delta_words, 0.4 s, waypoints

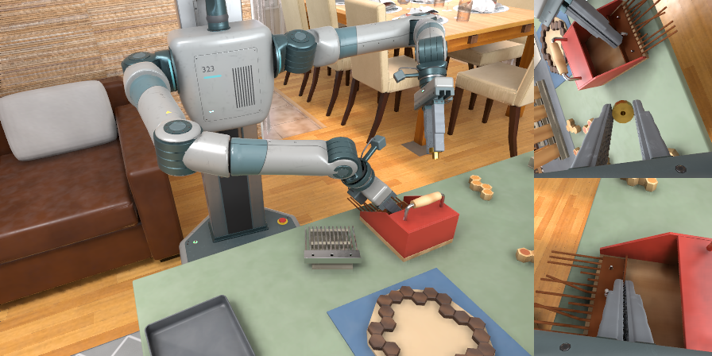R 276 619 771, 59 77 25, 39 0 -92, 2. L 395 510 877, -6 76 -64, -8 64 77, 29. Camera 653, -4 55 84, 100 7 0

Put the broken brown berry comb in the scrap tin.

R up 7 tipaway 0 close 2 L right 0 close 6
